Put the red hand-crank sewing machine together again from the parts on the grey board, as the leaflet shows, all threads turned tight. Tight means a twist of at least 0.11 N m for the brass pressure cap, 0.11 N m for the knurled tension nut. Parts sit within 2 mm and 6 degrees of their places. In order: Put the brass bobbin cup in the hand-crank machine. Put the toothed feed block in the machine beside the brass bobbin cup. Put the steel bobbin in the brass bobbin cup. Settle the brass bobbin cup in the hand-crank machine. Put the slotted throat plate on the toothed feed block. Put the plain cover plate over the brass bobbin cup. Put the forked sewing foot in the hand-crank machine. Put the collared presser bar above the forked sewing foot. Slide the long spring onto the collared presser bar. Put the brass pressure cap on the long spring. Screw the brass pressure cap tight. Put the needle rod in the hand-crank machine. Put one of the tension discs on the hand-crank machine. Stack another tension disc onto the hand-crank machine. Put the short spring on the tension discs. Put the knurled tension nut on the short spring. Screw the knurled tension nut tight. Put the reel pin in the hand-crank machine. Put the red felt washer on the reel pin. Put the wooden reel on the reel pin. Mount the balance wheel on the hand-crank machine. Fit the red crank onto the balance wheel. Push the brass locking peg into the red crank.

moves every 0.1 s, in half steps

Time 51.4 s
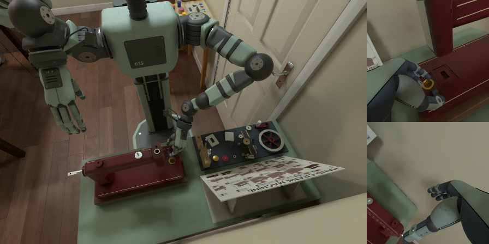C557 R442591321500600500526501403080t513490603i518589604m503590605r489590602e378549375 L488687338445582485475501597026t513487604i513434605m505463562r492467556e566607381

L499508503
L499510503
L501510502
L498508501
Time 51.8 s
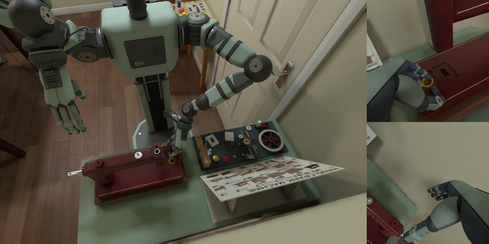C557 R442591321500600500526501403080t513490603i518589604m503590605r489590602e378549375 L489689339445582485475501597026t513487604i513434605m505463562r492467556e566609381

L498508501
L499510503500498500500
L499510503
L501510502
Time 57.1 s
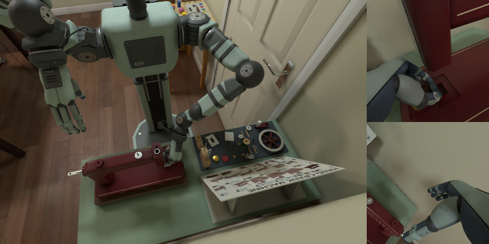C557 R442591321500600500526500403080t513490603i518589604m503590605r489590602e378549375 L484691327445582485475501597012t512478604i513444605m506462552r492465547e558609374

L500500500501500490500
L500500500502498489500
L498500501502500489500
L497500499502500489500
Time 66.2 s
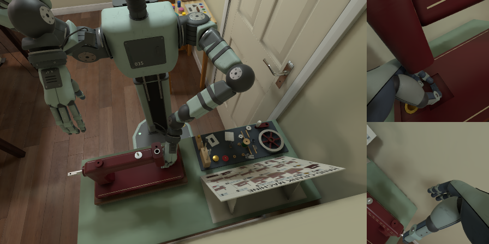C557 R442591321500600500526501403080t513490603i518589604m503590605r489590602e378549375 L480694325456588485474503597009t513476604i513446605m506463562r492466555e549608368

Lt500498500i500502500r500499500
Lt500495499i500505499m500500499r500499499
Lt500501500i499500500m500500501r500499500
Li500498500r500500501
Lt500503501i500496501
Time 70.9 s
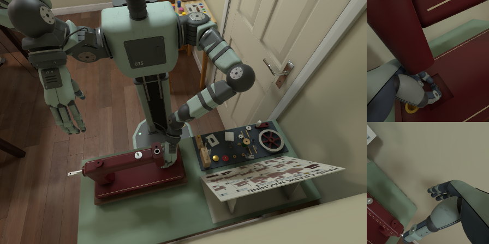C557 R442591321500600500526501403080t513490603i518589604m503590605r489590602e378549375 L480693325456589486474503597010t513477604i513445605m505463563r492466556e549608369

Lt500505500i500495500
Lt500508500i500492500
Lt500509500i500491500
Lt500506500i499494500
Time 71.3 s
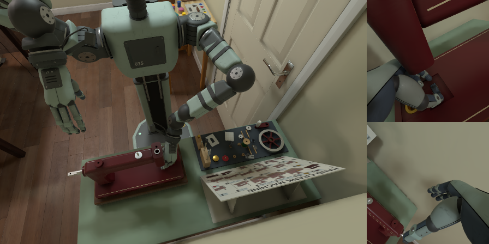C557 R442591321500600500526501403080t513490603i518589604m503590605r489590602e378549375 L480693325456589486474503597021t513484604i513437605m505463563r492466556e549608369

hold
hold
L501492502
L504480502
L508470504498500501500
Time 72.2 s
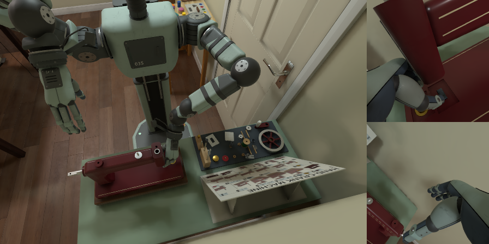C557 R442591321500600500526501403080t513490603i518589604m503590605r489590602e378549375 L482686326455588485474503597024t513486604i512435605m505463563r492466556e552603370

hold
hold
L505478504
L509456506
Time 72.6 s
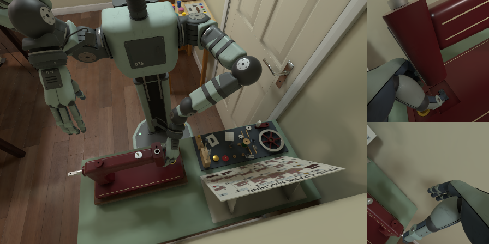C557 R442591320500600501526501403080t513490603i518589604m503590605r489590602e378549375 L483683326455588485474503597024t513486604i513435606m505463563r492466556e552602371

L512442507
L512438507i500501500
L511434505e514458517
L511432502
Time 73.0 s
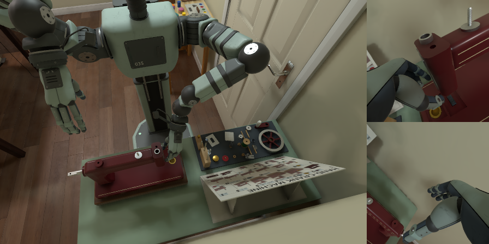C557 R442591321500600501526501403080t513490603i518589604m503590605r489590602e378549376 L486670327455588485474503596024t513486604i512435606m505463563r492466556e556592374

L511434505
L512444507
L512452507
L511464505
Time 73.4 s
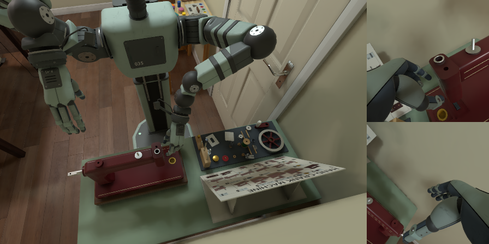C557 R442591321500600500526500403080t513490603i518589604m503590605r489590602e378549375 L488659328455588485474503597024t513486604i513436606m505463563r492466556e558583379

L507480503
hold
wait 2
Li500498500
Lt500506501i501492500m500499509
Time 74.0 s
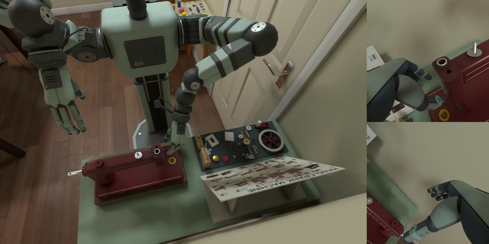C557 R442591320500600501526501403080t513490603i518589604m503590605r489590602e378549375 L489657328455588485474503597024t513486604i513435606m505463563r492466556e558581380

Lt500514501i503484500m499491527
Lt500521500i504480499m499467540
Lt500519498i505483498m500450533
Li505490499m501460517
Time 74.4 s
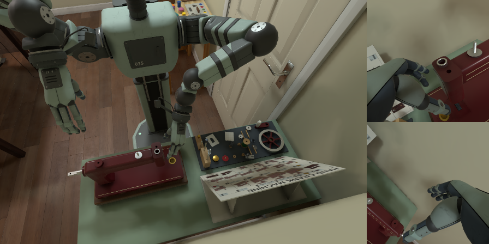C557 R442591321500600500526501403080t513490603i518589604m503590605r489590602e378549375 L489657328455588485474503597067t513505605i516415605m504437603r492466556e558581380

Lm501476502
Lm501489499
hold
hold
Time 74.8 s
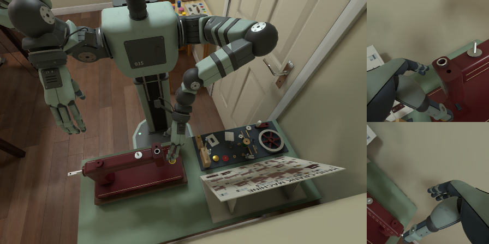C557 R442591321500600500526501403080t513490603i518589604m503590605r489590602e378549375 L489657328455588485474503597081t513510603i520412605m505411605r492466556e558581380

Lm500499500
hold
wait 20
L521498506t500496501i500501500m500501500
L544498512t500491501i500504500m500505500
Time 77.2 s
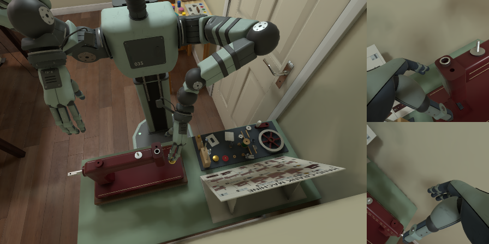C557 R442591320500600501526501403080t513490603i518589604m503590605r489590602e378549375 L491657329455588485474503597081t513509604i520414605m505411605r492466556e560581381

L564496517499502498500t500488501i500507500m500508500
L578494520t500487500i500508499m500510500e570522569
L589494525501506494500t500488500m500511500e573526584
L595492528501512490500t500494500i500506499m500511500e566524595
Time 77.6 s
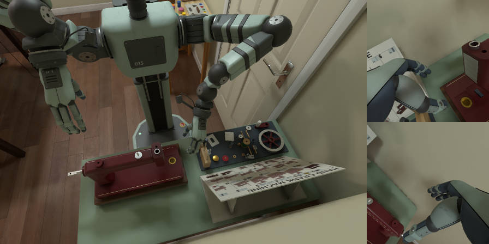C557 R442591321500600500526501403080t513490603i518589604m503590605r489590602e378549375 L510656333458590487478504597058t513494604i520424605m505423605r492466556e575585397

L592494530501514487500t500494500i500505500m500511500e555524598
L592500530502516484500i500506500m500505500
L592510530501518483500i500506500m500504500
L590522531499520481500t500495500i500502500m500501500r500500499
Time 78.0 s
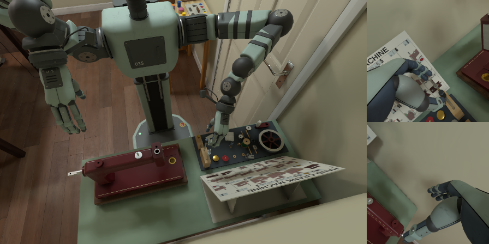C557 R442591321500600500526501403080t513490603i518589604m503590605r489590602e378549375 L531658340467594492491505599046t513490604i520431605m505430605r492466556e585592418

L584536528501520480500t500499500i500501500
L580548523501520480500t500501500i500501500m500501500
L576556524501522480500t500502500
L573562523500522478500
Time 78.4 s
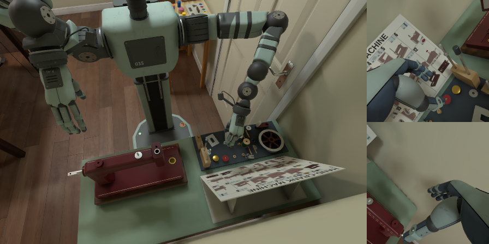C557 R442591321500600500526501403080t513490603i518589604m503590605r489590602e378549375 L549669346480598497508504600045t513489604i519432605m505431605r492466555e588599431

L569562521501520480500
L570562523502518482500
L570560523501516483500
L569558524501516483500
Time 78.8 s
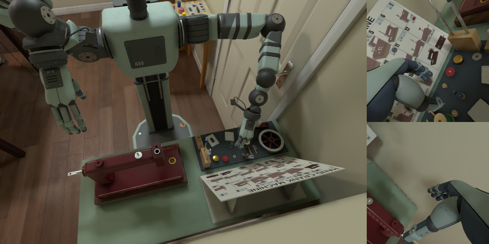C557 R442591321500600500526501403080t513490603i518589604m503590605r489590602e378549375 L566684350494600500522501598045t513489604i519432605m505432605r492466555e589604435

L562550521501514487500
L554540519499510491500
L542530516500506493500
L529520512
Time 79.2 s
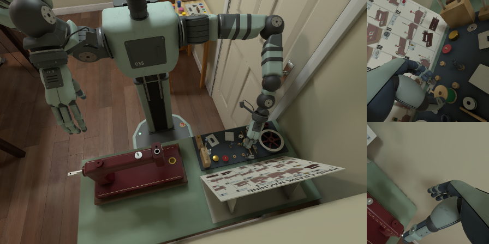C557 R443591321500600500526501403080t513490603i518589604m503590605r489590602e378549375 L578692354500600501529499596045t513489604i519432605m505432605r492466555e589606436

L514510507501502497500
hold
hold
hold
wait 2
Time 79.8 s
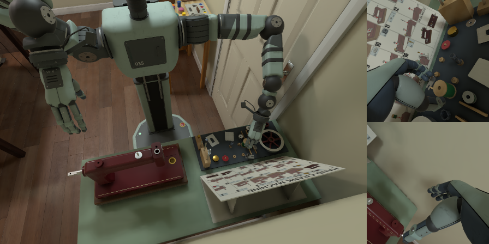C557 R442591321500600500526501403080t513490603i518589604m503590605r489590602e378549375 L579693355501600501529499596045t513489604i519432605m505432605r492466555e589606436

L496496501
hold
hold
hold
L497510502498498501500
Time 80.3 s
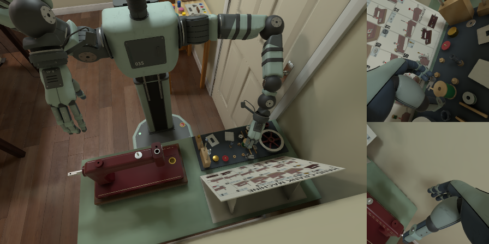C557 R442591321500600500526501403080t513490603i518589604m503590605r489590602e378549375 L578693355501600501529499596045t513489604i519432605m505432605r492466555e589606436

L497520502
L498526504497498499500
L497524502
L497522502500500500500
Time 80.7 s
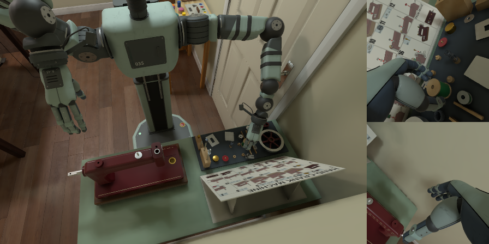C557 R442591321500600500526501403080t513490603i518589604m503590605r489590602e378549375 L578698355501600499528501596045t513489604i519432605m505432605r492466555e589607434

L498516501
L498508501
hold
hold
Lt500498500i500502500m500502500
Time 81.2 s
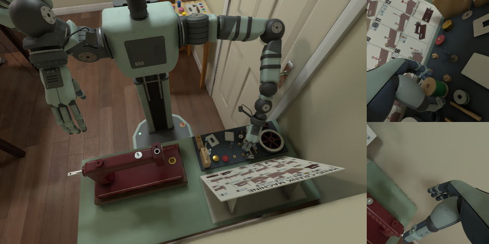C557 R442591321500600500526501403080t513490603i518589604m503590605r489590602e378549375 L578701355500600500528500596045t513489604i519432605m505432605r492466555e589607432

Lt500495500i500505500m500505500
hold
Lt500496500i500505500m500505500
Lt500496500i500505500m500505500
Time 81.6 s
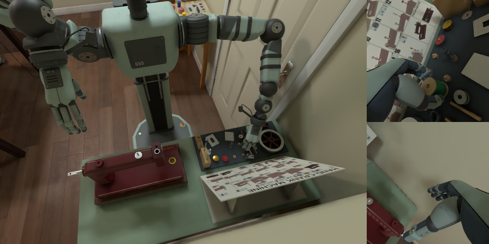C557 R442591321500600500526501403080t513490603i518589604m503590605r489590602e378549375 L578701355500600500528500596035t513485604i519437605m505437605r492466555e589607432

Li500505500m500505500
Lt500496500i500504500m500505500
Lt500496500i500504500m500505500
Lt500496500i500504500m500505500
Lt500501500i500505500m500500499
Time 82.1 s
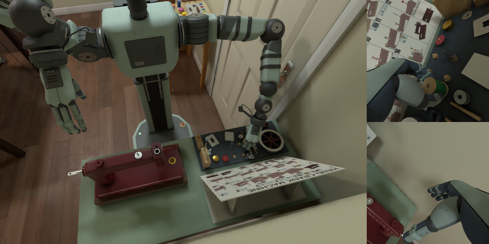C557 R442591321500600500526501403080t513490603i518589604m503590605r489590602e378549375 L578701355500600499528500596027t513482605i520443605m505442606r492466555e589607432

Lt500496499i500501499m500502499
Lt500491498i500502499m500503498r500500498
Lt501486497i500503499m500505499
Lr500500497
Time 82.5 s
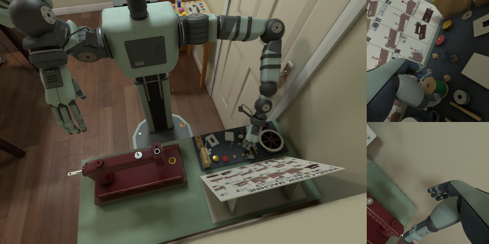C557 R442591321500600500526501403080t513490603i518589604m503590605r489590602e378549375 L578701355500600500528500596025t513480604i520443605m505443605r492466554e589607432

Lt501489498i499506499m500506499
Lt501490498m500506498r500500498
Lr500500498
L498496501r500500498
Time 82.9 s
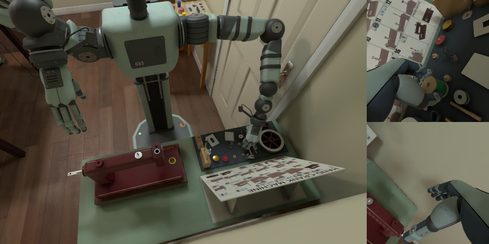C557 R442591321500600500526501403080t513490603i518589604m503590605r489590602e378549375 L578701355500600499528500596024t513480604i520443605m505444605r492466551e589607432

L498484501
L497472502r500500498
L489464512
L479462523
